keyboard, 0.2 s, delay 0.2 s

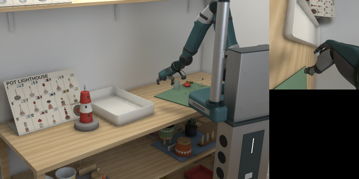R 188 662 1979, 6 84 54, -99 0 11, 45, tips 15 6 125, 15 88 126, 7 43 74. Base. Camera 833, 0 33 94, 100 0 0

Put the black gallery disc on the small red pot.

> d26 f7 w33 e6
